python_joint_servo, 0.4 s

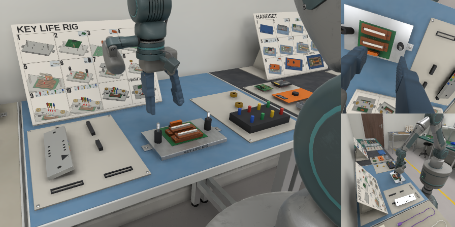R joints -20 32 111 -3 38 2, 512 163 96, 1 -3 -100, -34 94 -3, 64. Torso joints 172. Base. Camera -105 198 396, 88 -11 -45, -12 -99 2
arm.servo_j([-0.342, 0.553, 1.933, -0.049, 0.656, 0.031])
arm.gripper.move(0.064)
torso.move(0.172)
base.move(0.000, 0.000, 0.000)

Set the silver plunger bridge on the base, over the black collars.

arm.servo_j([-0.530, 0.606, 1.867, -0.062, 0.668, 0.239])
